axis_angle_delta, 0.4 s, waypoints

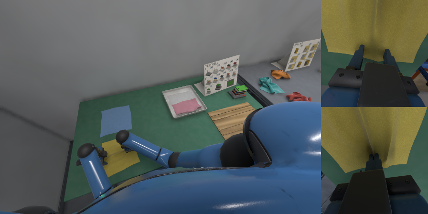R 359 114 814, 0 0 -100, 100 0 0, 3. L 341 300 814, 0 0 -100, -100 -1 0, 53. Base. Head -17 54. Camera 97 -22 1613, 56 -17 -81, -30 -95 0

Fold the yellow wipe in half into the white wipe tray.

right position: 0.2 -0.1 -0.3; rotation: 0.19 -0.93 -0.30 0.1; gripper: 0.5
left position: 0.1 0.0 -0.3; rotation: 0.19 -0.20 -0.96 0.3; gripper: 5.0
base: 0.0 0.0 0.0
head: -0.1 0.0
